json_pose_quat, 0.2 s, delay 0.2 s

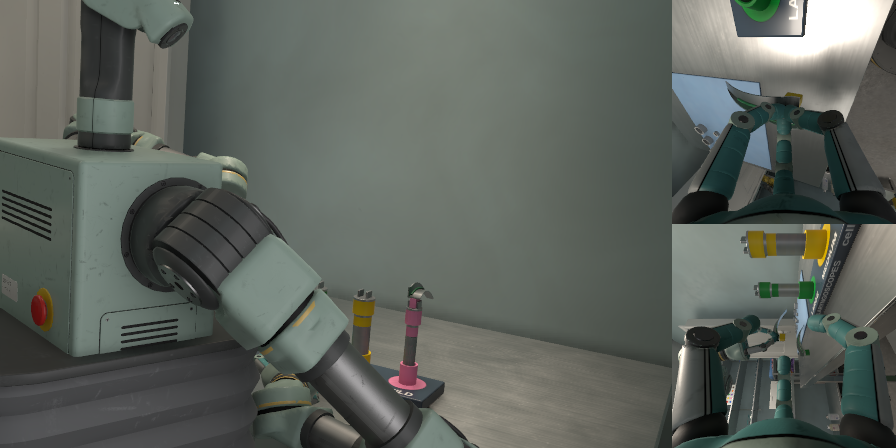R 407 63 101, 70 71 0, -36 36 -86, 62, tips 0 -39 147, 34 19 146, -34 20 147. L 450 304 135, 28 12 -95, -60 -75 -27, 0, tips 0 6 144, 5 -2 145, -7 -4 146. Base. Camera -398 -876 520, 67 73 -16, 74 -66 8
{"right": {"position": [0.407, 0.063, 0.101], "rotation": [0.702, -0.561, 0.430, -0.090], "gripper": 0.062, "thumb": [0.000, -0.039, 0.147], "index": [0.034, 0.019, 0.146], "middle": [-0.034, 0.020, 0.147]}, "left": {"position": [0.450, 0.304, 0.135], "rotation": [0.106, -0.930, 0.334, -0.112], "gripper": 0.000, "thumb": [0.000, 0.006, 0.144], "index": [0.005, -0.002, 0.145], "middle": [-0.007, -0.004, 0.146]}, "base": [0.000, 0.000, 0.000]}

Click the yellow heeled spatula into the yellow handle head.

{"right": {"thumb": [0.000, -0.040, 0.147], "index": [0.034, 0.019, 0.147]}, "left": {"position": [0.506, 0.234, 0.224], "rotation": [0.117, -0.925, 0.345, -0.107], "gripper": 0.049, "thumb": [0.000, -0.024, 0.120], "index": [-0.032, 0.017, 0.104], "middle": [0.032, 0.019, 0.102]}}
